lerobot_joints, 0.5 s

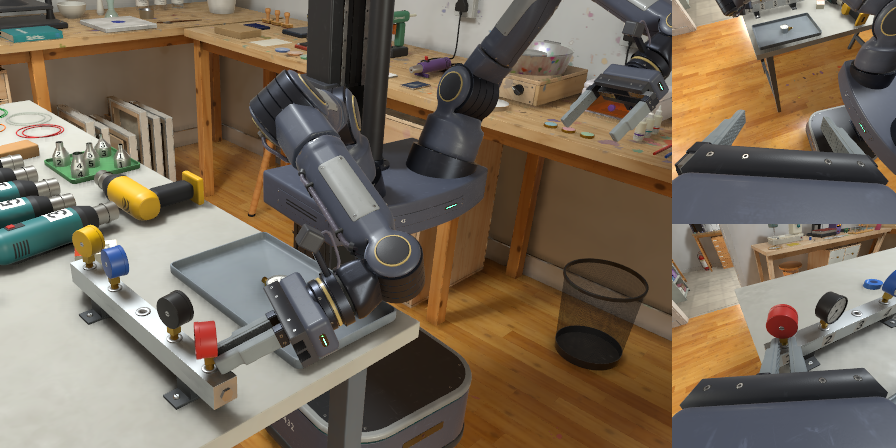R joints 41 57 31 55 66 -90 113, 507 -678 71, -27 -88 -38, -96 30 0, 12. L joints -5 24 0 86 29 78 70, 463 64 215, -14 -74 -66, -96 27 -11, 110. Torso joints 409. Camera 1061 -972 545, -70 56 -44, 61 79 5
{"right_j1.pos": 40.7, "right_j2.pos": 57.5, "right_j3.pos": 30.8, "right_j4.pos": 55.0, "right_j5.pos": 66.4, "right_j6.pos": -90.2, "right_j7.pos": 112.5, "right_grip.pos": 11, "left_j1.pos": -5.5, "left_j2.pos": 24.4, "left_j3.pos": 0.2, "left_j4.pos": 85.6, "left_j5.pos": 29.4, "left_j6.pos": 77.6, "left_j7.pos": 70.0, "left_grip.pos": 100, "t1.pos": 408.9}

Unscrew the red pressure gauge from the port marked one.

{"right_j1.pos": 48.5, "right_j2.pos": 47.3, "right_j3.pos": 31.4, "right_j4.pos": 76.3, "right_j5.pos": 59.6, "right_j6.pos": -75.7, "right_j7.pos": 116.7, "right_grip.pos": 9, "left_j1.pos": -5.5, "left_j2.pos": 24.4, "left_j3.pos": 0.2, "left_j4.pos": 85.6, "left_j5.pos": 29.4, "left_j6.pos": 77.6, "left_j7.pos": 70.0, "left_grip.pos": 100, "t1.pos": 408.9}
